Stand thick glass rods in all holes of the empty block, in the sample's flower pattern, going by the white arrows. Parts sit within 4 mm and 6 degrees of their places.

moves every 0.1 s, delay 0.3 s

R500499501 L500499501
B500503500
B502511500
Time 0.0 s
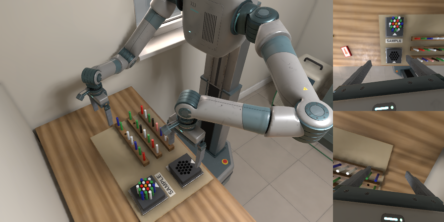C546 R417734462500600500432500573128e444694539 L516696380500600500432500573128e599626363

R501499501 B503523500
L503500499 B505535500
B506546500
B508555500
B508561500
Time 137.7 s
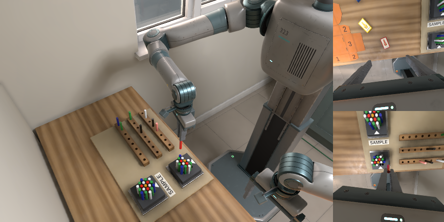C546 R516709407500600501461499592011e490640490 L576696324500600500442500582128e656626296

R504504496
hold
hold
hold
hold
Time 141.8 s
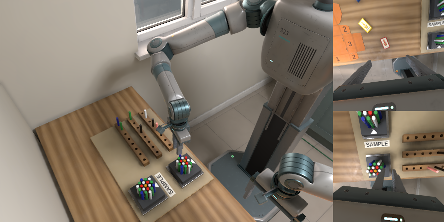C546 R509729408501600500460500592026e493650489 L576696324500600500442500582128e656626296

R443499539
R444499540
R444499540
R444499540e499488523
R444499539
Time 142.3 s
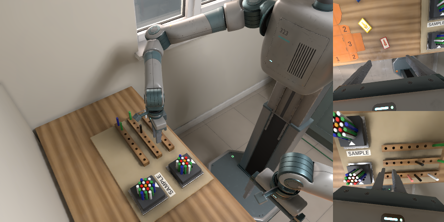C546 R486729424501600500460500592026e491645506 L576696324500600500442500582128e656626296

R444499539
R444499539
R446499538
R447500537
R453504533
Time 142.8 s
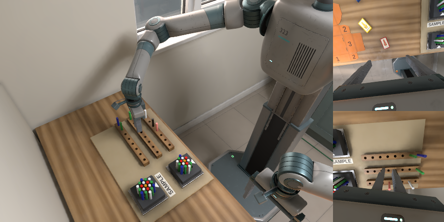C546 R462729440501600500460500592026e491640517 L576695324500600500442500582128e656626296

R461510528
R474517520
R486521511e500508489
R495519504
R499514502
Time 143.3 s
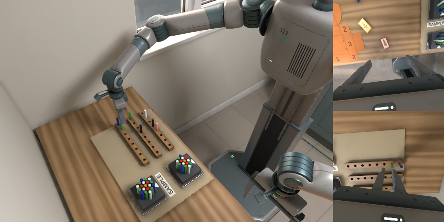C546 R442731454501600500460500592026e491640520 L576695324500600500442500582128e656626296

R500508501
hold
hold
hold
hold
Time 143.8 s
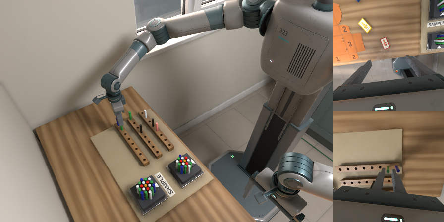C546 R439738456501600501460500592026e491642517 L576696324500600500442500582128e656626296

hold
hold
R502498499
hold
R502498499
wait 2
R501499500500500500474
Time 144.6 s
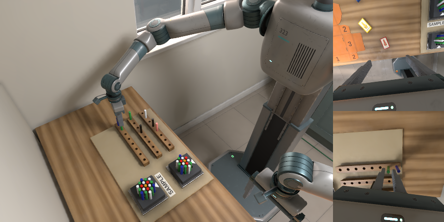C546 R439738455501600501460500592026e491642517 L576695324500600500442500582128e656626296

hold
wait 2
R502494501
R502486501
R501472501
R501456501
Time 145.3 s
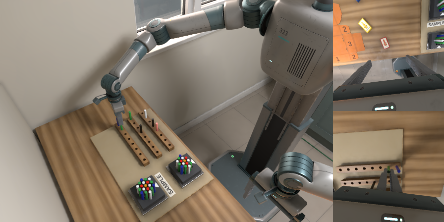C546 R440738455501600501460500592011e491643517 L576695324500600500442500582128e656626296

R505443498
R512436494e495471509
R524442486
R538455476
R551472468
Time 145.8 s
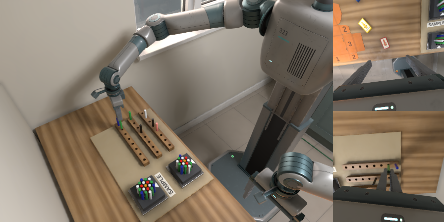C546 R440726455500600500460500592011e491637521 L576696324500600500442500582128e656626296

R558486463
R561494461
R562498461e497505479
R562499461e496504474
R562499462
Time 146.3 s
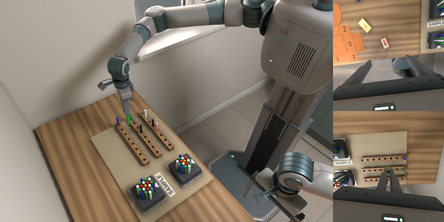C546 R455709445500600501460499592011e489630522 L576695324500600500442500582128e656626296

R562499462
R561499461
R562499461
R561499461
R560499462
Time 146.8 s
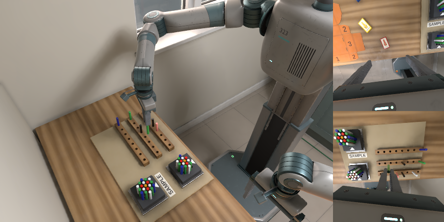C546 R480709429500600501460499592011e488633513 L576696324500600500442500582128e656626296

R559499463e503508452
R554500467
R546501472
R535503479
R524505486
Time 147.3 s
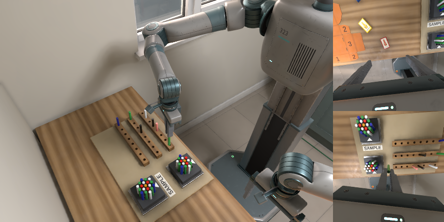C546 R505709413500600501461500592011e489637496 L576696324500600500442500582128e656626296

R514505493
hold
hold
hold
hold
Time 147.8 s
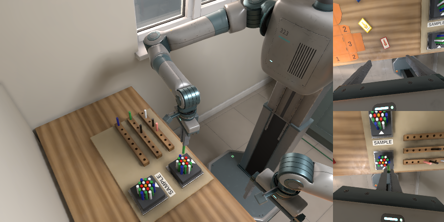C546 R519710403500600501460500592011e491640484 L576696324500600500442500582128e656626296

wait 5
R500500502
R500500503
hold
R500499502
hold
hold
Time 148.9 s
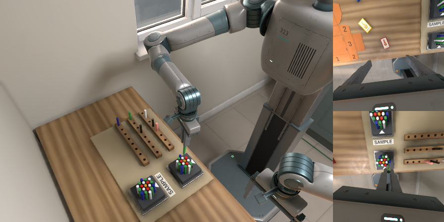C546 R519711403501600501460500592011e491641483 L576696324500600500442500582128e656626296

R500507500
R500516499
R501530500
R500538500
R501539502
R500533501
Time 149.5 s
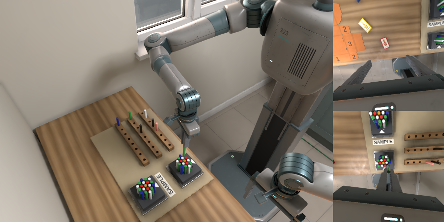C546 R519714403501600501460500592011e491642483 L576696324500600500442500582128e656626296

R501525501
R501520501
R501516501
R500513502
R501508501
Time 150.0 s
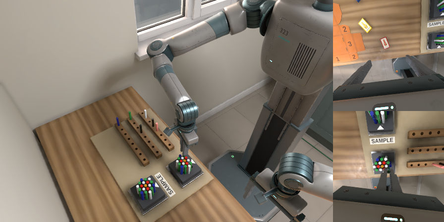C546 R519728403501600501460500592011e494650484 L576696324500600500442500582128e656626296

R500504501
hold
hold
hold
R500499502500500500515
